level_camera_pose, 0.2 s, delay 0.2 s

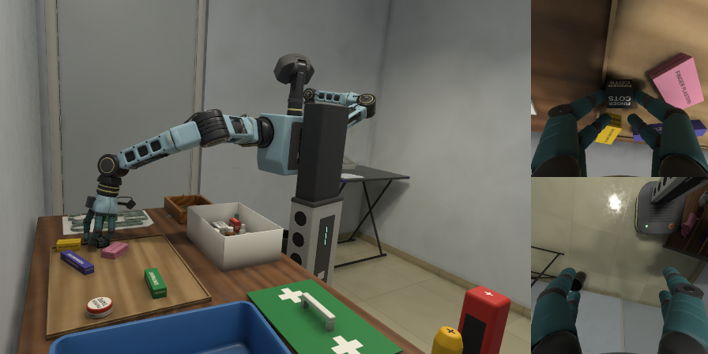R 233 111 1824, 0 100 0, -68 0 -73, 112, tips 19 -66 131, 19 66 131, -19 66 131, -19 -66 131. L -466 405 928, -17 97 -17, 70 -1 -72, 34, tips 18 25 131, 19 -25 131, -19 -20 131, -19 20 131. Base. Camera 439, 2 19 98, 100 -8 0
R558528706500600500432500427112t500500500i500500500m500500500r500500500 L383601482483597483570499428034t500500500i500500500m500500500r500500500 B500500500

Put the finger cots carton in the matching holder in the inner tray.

L383600482483597483570499428013t500482494i500527490m500523491r500477490
